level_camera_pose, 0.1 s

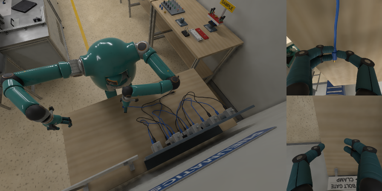R -477 798 205, 0 100 -1, 92 0 40, 50, tips 0 -34 146, 12 33 147, -12 33 147. L -120 907 381, -17 98 -1, 6 0 -100, 6, tips 0 13 129, 12 -9 130, -12 -11 131. Base. Camera 974, 2 88 47, 100 -2 0
R381700301500600499592500540050t500500500i500500500m500500500 L470727345483598499506500400006t500500500i500500500m500500500 B500500500

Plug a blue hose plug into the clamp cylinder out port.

L483718347483599496526501404000t500486491i500510494m500513493
